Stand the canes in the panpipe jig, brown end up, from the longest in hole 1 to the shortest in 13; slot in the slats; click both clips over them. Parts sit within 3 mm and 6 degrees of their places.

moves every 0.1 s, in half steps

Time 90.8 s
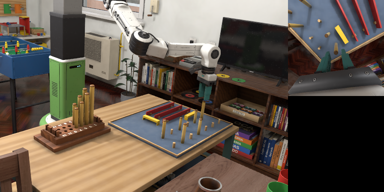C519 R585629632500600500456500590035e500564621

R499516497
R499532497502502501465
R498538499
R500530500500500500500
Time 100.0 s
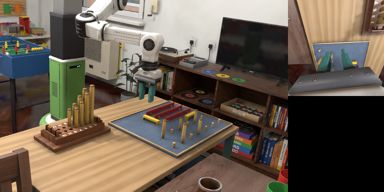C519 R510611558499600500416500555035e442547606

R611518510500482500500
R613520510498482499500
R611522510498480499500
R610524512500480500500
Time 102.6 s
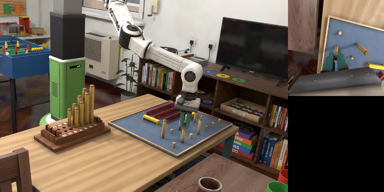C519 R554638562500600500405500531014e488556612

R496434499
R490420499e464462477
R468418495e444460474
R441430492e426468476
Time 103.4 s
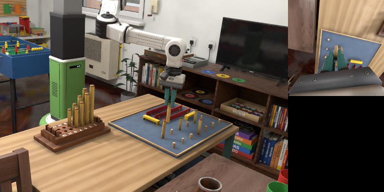C519 R532614558500600500405500531014e459546604

R393482485
R393486485e411492511
R393490483e416490515
R393492483e419492518
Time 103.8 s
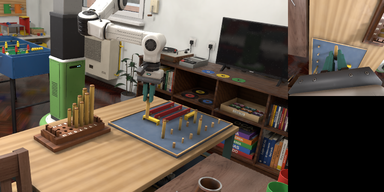C519 R509610555500600500405500531014e440544606

R393494485e422494521
R393494485e428494523
R393492485e431492527
R393494485e435492528
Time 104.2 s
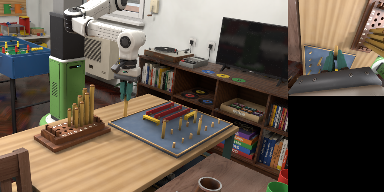C519 R490609552500600500405500531014e424543611

R393494485
R393496485
R393498490
R392504494
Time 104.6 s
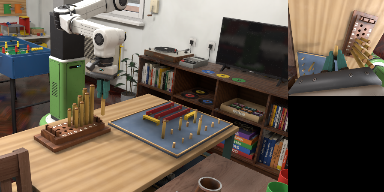C519 R464608549500600500405500531014e412542618

R393512498
R397522504e453502536
R405536517e454510541
R416548528e456520546
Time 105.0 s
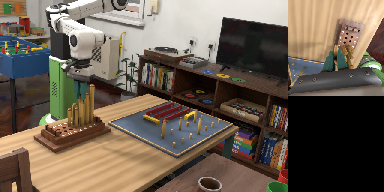C519 R445612550500600500405500531014e402543626

R441564534e468534542
R466568530e482536532
R486560521e496532518
R495542507
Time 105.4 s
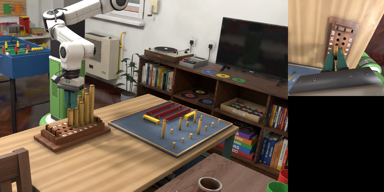C519 R434626556500600500405500531014e398550632

R499522502
hold
hold
hold
R501502498
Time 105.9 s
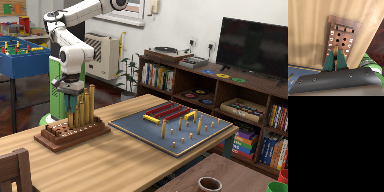C519 R434629557500600500405500531014e398552633

R499504497
R500508500
R499512502
R500520500
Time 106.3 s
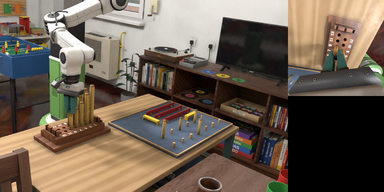C519 R434631556500600500405500531014e399553633

R498524499
R500526500
R500526500
R500518500
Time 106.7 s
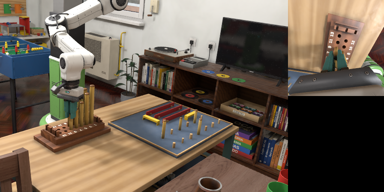C519 R433636556500600500405500531014e400556632

hold
hold
R500500500500500500510
R500500500500500500506
hold
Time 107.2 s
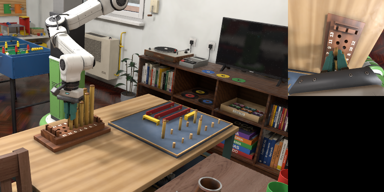C519 R433637556500600500405500531019e400556632

hold
hold
hold
R500488500
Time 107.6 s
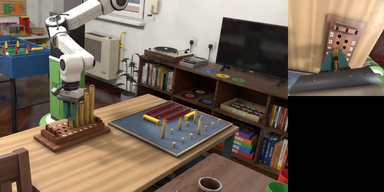C519 R433637556500600500405500531020e400556632

R500468500
R506444500500502500515
R520426497500506500500e490462492
R544424496500512500500e500462481
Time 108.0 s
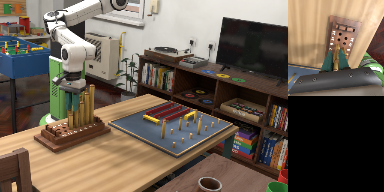C519 R435627556500600500405500532020e398551632

R572434496500518500500
R594450497500522500500
R604462501500524500500
R605472508500524500500
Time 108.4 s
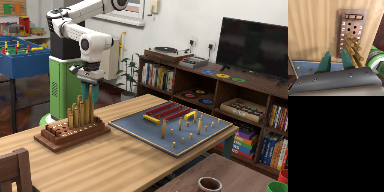C519 R456615556500600499412500548035e404548626

R608480513501524498500e547500464
R609488515501524498500
R608492517500524500500
R609498522500524500500
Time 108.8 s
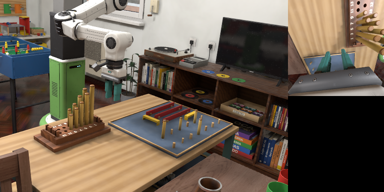C519 R479612559500600500422500563035e414549618

R609502522500524500500
R606506523500522500500e568514471
R606508523500522500500e569510473
R606512523501524498500e572512477
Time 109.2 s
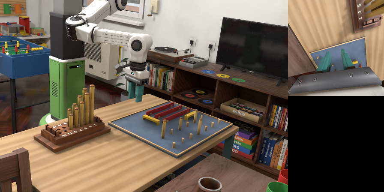C519 R499614563500600500433500574035e428552612

R606516525501524498500
R606524525500524500500
R602532523500524500500
R590546521500522500500
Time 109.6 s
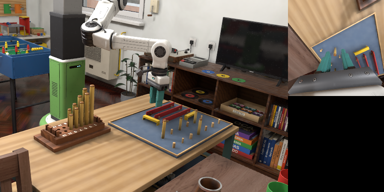C519 R524620569500600500449500586035e446556609

R572562519498520499500
R547564512498514499500
R521554505e525520507
R504534501
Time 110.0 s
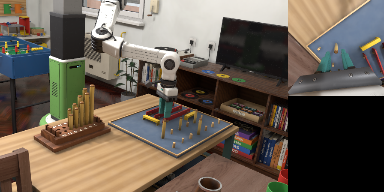C519 R532631571500600500456500590035e456562610

R500514500
hold
hold
R498516499500502500500
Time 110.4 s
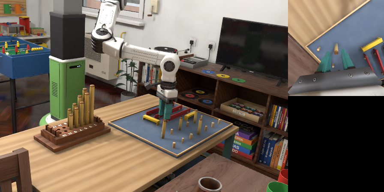C519 R532633571500600500456500590035e457563611

R498532499500502500465
R498538499
R500532500
R500518500
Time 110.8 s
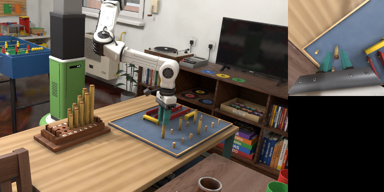C519 R532641571500600500457500590026e458566612

hold
hold
hold
R500480500
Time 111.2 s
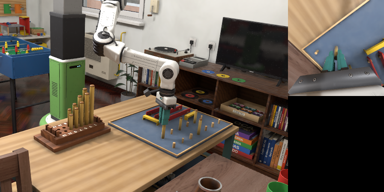C519 R532641571500600500457500590014e458566612

R498458499
R496432499
R489418500e474462482
R463416497e454460486
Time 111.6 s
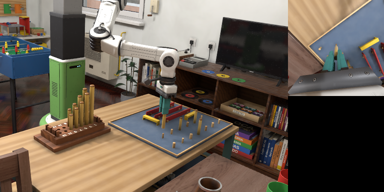C519 R531628571500600499457501590014e455561610

R435426492e434468494
R415440489e423476502
R407450488e418480509
R401454486e419480514
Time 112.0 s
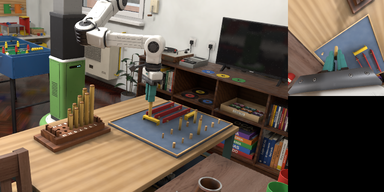C519 R515615568500600499457501590014e439556610

R401458486e421480519
R401460486e424480522
R399462485e428478523
R397466485e431480527
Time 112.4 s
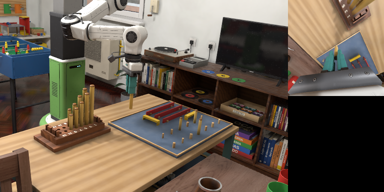C519 R491605565500600500457501590014e423551615

R398468483e435480528
R398472483e439480529
R398474483e443480531
R396476482
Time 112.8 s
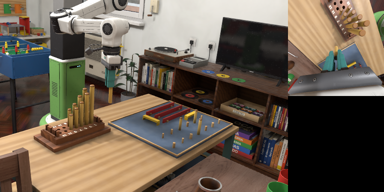C519 R472600562500600500457500590014e409547621

R395480480
R395486480
R393492483
R393502485e460490535
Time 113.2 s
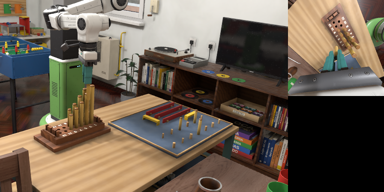C519 R447597558500600500457500590014e400545628

R395512490e465496534
R405536498e471510534
R419560507e477524536
R443580512e486538533
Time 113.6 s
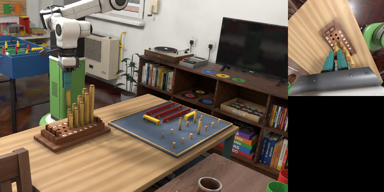C519 R428606558500600500457500590014e393547635

R466594513e497546527
R483600511
R493590508
R497568503
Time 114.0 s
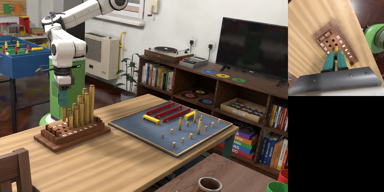C519 R424624560500600500457500590014e394556640

R500544500
R500522500
hold
hold
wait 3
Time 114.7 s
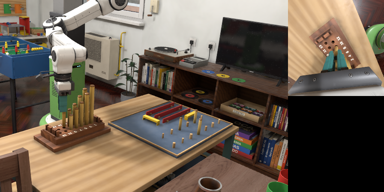C519 R424630560500600500457500590014e396560640

R500498500
hold
R500498500
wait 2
R500502500
R500506500
R500510500
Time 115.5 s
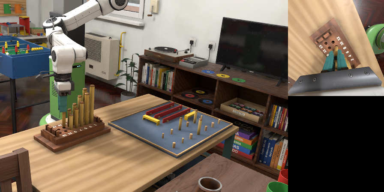C519 R424631560500600500457500590014e396560640

R500512500
R500518500
R500524500
R501528503
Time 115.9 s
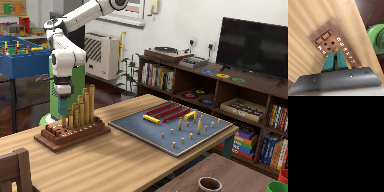C519 R424635559500600500457500590014e397561640

R501528503499500502500
R502518501
hold
R500500500
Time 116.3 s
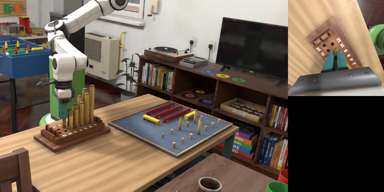C519 R425638560499600500457500590014e398563640

R500500500498500499500
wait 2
R500500500500500500510
R500500500500500500506
hold
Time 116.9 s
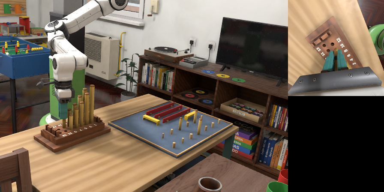C519 R425638560499600500457500590014e398563640

hold
hold
hold
R500488500
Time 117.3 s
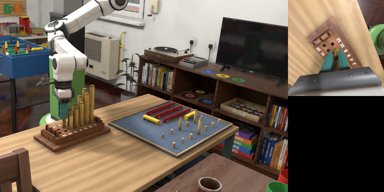C519 R425638560499600499457500590020e398563640

R500468500e488480498
R505442498500498500514
R514420496500496500500
R536414494500494500500
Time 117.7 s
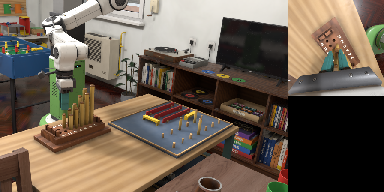C519 R427625559499600499455501589020e395558639

R563424489500490500500
R587438488500484500500
R596448492502484501500e529470455
R601460497503484499500
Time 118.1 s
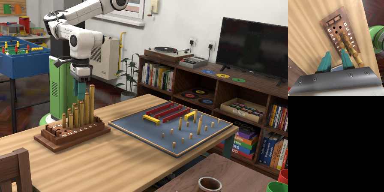C519 R445612557499600499446500584034e399552632

R606470501501484498500
R608478506500482500500
R609484511500482500500
R607490515500484500500
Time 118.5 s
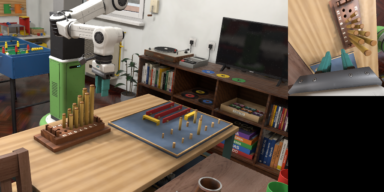C519 R468608559499600499436500576034e408550623

R608496519500484500500e553498464
R608502519500484500500e555496464
R607504521501484498500
R608506524501484498500
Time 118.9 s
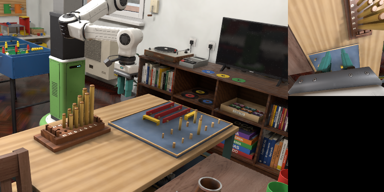C519 R490609563500600500427500568034e420550615

R608508525500486500500
R606510525500486500500
R605512527500484500500
R605512527501484498500e576502478
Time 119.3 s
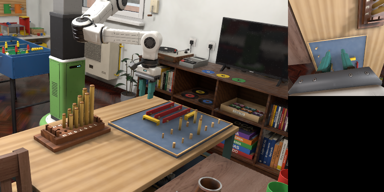C519 R513611568499600500420499560034e436552610

R604514529501484498500e579500481
R604514529498484499500e581502486
R606518531498484499500e586504490
R604520530500484500500
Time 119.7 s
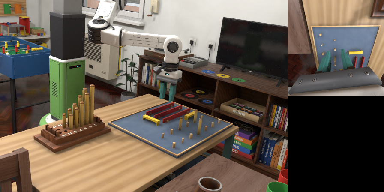C519 R533614574499600500414500551034e453552606

R602520530500484500500
R603518532501484498500
R602520534501486498500
R603522532498486499500
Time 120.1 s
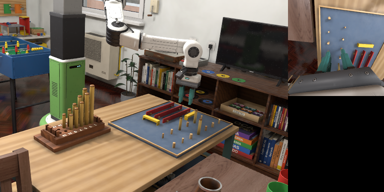C519 R557619581500600500408499540034e473553607

R603524532498484499500e600496518
R590536528498486499500e589500525
R567558520501490498500e574514530
R540566512501494498500
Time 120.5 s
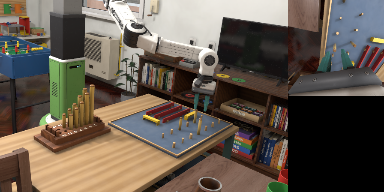C519 R573627586500600500405499532034e493554613

R518556504
R502534501
R498514499
hold
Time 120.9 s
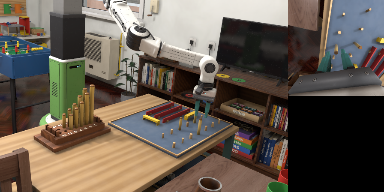C519 R575635586500600500405500531034e496558616

R500500500
hold
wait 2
R498516499
R498532499500498500466
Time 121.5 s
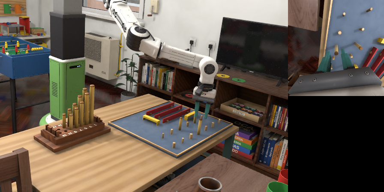C519 R575637586500600500405500531034e497558616

R500538500
R500532500
R500518500
hold
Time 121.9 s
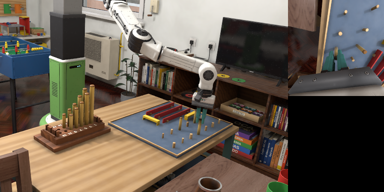C519 R575643586500600500405500530014e499561618

R500500500
hold
hold
R500480500
R497456501
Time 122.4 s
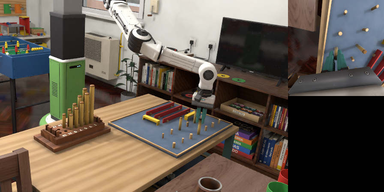C519 R575642586500600500405500530013e498561618

R494426498e476466472
R487412495e469458468
R460414488e445464464
R430428482
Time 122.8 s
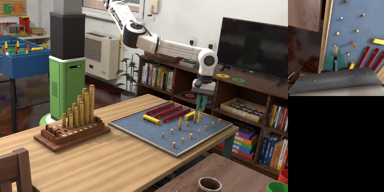C519 R571625585500600499405501530013e490554612

R409448474
R398464470
R392472468e400492482
R392476468e400488488
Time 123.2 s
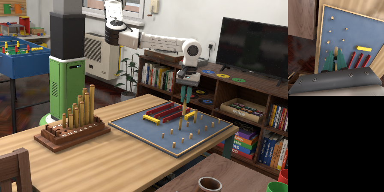C519 R551616579501600500405501531013e469552606

R393478466
R394480465
R394482465
R394484465
